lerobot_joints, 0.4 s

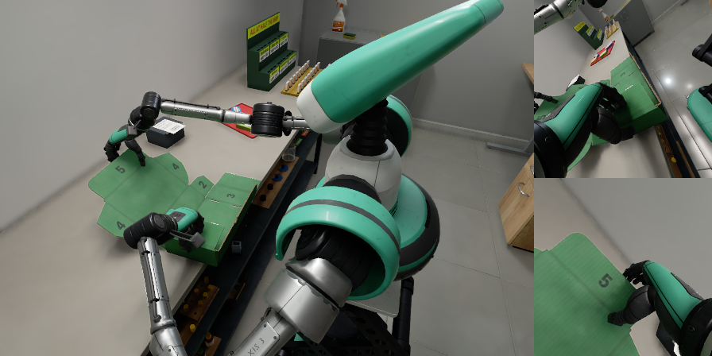R joints 84 2 -55 41 45 -64 14, 720 -16 1011, 4 -1 -100, 95 32 4, 78, tips 15 0 125, 21 93 125, 4 93 125, -12 94 122, -28 97 106. L joints 38 59 -38 118 97 -65 -42, 401 118 941, 2 -17 -99, -13 98 -17, 45, tips 15 -17 124, 21 -76 125, 5 -77 125, -13 -77 121, -27 -79 109. Torso joints 274. Base. Camera 27 545 1594, 28 -72 -63, -92 -39 3
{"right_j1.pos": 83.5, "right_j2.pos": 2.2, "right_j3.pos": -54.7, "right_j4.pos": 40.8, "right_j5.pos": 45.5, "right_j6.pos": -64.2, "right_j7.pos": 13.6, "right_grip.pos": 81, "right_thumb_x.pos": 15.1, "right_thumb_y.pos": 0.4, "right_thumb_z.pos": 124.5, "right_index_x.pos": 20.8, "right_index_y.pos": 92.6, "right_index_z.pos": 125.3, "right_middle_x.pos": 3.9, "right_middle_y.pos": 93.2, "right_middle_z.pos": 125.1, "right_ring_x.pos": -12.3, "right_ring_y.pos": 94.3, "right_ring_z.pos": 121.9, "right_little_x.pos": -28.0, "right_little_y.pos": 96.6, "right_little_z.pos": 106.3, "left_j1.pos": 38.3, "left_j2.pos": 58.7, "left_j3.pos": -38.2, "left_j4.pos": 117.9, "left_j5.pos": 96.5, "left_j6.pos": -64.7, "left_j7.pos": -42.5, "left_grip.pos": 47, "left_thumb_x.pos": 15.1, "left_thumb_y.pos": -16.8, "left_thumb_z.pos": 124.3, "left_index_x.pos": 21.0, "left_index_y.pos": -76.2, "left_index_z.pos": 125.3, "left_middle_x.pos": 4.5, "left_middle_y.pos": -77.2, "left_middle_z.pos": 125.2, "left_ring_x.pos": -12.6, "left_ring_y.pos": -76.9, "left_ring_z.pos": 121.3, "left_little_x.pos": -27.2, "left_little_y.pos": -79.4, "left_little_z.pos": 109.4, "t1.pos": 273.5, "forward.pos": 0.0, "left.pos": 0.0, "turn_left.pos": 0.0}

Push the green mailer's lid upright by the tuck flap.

{"right_j1.pos": 86.2, "right_j2.pos": 4.4, "right_j3.pos": -57.1, "right_j4.pos": 46.7, "right_j5.pos": 50.3, "right_j6.pos": -75.0, "right_j7.pos": 16.5, "right_grip.pos": 66, "right_thumb_x.pos": 15.2, "right_thumb_y.pos": 9.5, "right_thumb_z.pos": 124.5, "right_index_x.pos": 20.8, "right_index_y.pos": 84.5, "right_index_z.pos": 125.3, "right_middle_x.pos": 4.0, "right_middle_y.pos": 84.9, "right_middle_z.pos": 125.1, "right_ring_x.pos": -12.2, "right_ring_y.pos": 85.3, "right_ring_z.pos": 121.9, "right_little_x.pos": -27.4, "right_little_y.pos": 87.2, "right_little_z.pos": 109.6, "left_j1.pos": 38.2, "left_j2.pos": 58.9, "left_j3.pos": -38.1, "left_j4.pos": 118.0, "left_j5.pos": 96.7, "left_j6.pos": -64.7, "left_j7.pos": -42.6, "left_grip.pos": 47, "left_thumb_x.pos": 14.6, "left_thumb_y.pos": -17.1, "left_thumb_z.pos": 124.9, "left_index_x.pos": 21.0, "left_index_y.pos": -77.3, "left_index_z.pos": 125.4, "left_middle_x.pos": 3.6, "left_middle_y.pos": -77.5, "left_middle_z.pos": 125.2, "left_ring_x.pos": -12.3, "left_ring_y.pos": -77.1, "left_ring_z.pos": 121.1, "left_little_x.pos": -27.5, "left_little_y.pos": -78.8, "left_little_z.pos": 108.9, "t1.pos": 272.5, "forward.pos": 0.0, "left.pos": 0.0, "turn_left.pos": 0.0}
